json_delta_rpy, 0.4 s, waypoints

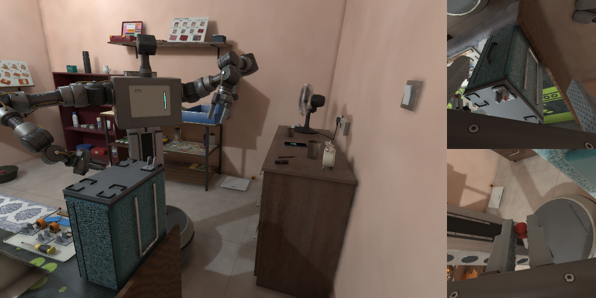R 284 -271 839, -18 86 -47, 78 -17 -61, 14. L 476 223 1074, 2 -34 -94, 100 5 0, 110. Base. Camera 1456 -284 1293, -83 47 -32, 48 88 3

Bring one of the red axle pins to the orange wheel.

{"right": {"position": {"x": -53.0, "y": -42.0, "z": -135.1}, "rotation": {"roll": 6.8, "pitch": -15.3, "yaw": -6.6}, "grip": 0.00}, "left": {"position": {"x": 0.1, "y": 0.4, "z": -0.4}}}
